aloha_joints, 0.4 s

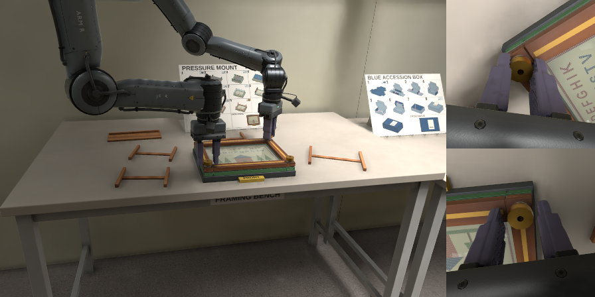R joints -1 5 -32 92 -61 -86 -16, 294 -28 67, 0 0 -100, -94 -33 0, 38. L joints 29 19 -26 59 -71 -60 -125, 499 234 67, 0 -1 -100, -49 -87 1, 24. Torso joints 638. Base. Camera 371 -981 485, -3 93 -37, 100 4 3
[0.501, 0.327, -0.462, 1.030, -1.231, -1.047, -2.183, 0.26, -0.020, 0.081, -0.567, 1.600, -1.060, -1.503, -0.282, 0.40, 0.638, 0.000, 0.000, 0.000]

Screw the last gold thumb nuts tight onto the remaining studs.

[0.528, 0.349, -0.525, 1.019, -1.238, -0.997, -2.424, 0.00, 0.028, 0.087, -0.588, 1.567, -1.223, -1.479, -0.794, 0.00, 0.638, 0.000, 0.000, 0.000]
